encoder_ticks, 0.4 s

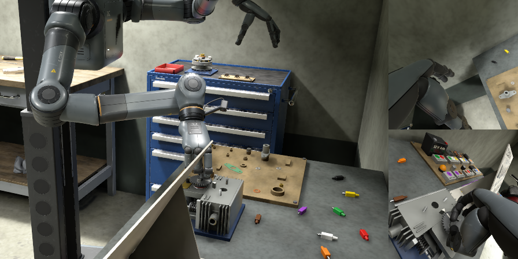R joints -2 49 -10 111 8 -99 97, 473 -483 89, 4 -4 -100, 19 -98 5, 0, tips 17 34 107, 25 57 109, 6 45 64, -14 43 57. L joints 80 39 -56 104 54 -96 73, 606 -12 363, 0 0 -100, -100 0 0, 96, tips 17 13 122, 29 -106 123, 6 -107 125, -18 -107 121. Torso joints 746. Base. Camera 523 -1417 522, -7 95 -32, 99 9 4
2022,2608,1929,3314,2136,925,3148,0,17,34,107,25,57,109,6,45,64,-14,43,57,2957,2488,1409,3227,2664,961,2882,96,17,13,122,29,-106,123,6,-107,125,-18,-107,121,746,0,0,2048

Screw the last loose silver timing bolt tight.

1850,2733,2017,3384,2265,1282,2851,4,17,32,107,25,60,109,6,45,64,-13,42,57,2958,2487,1409,3226,2665,961,2881,96,17,13,122,29,-106,123,6,-107,125,-18,-107,121,745,0,0,2048
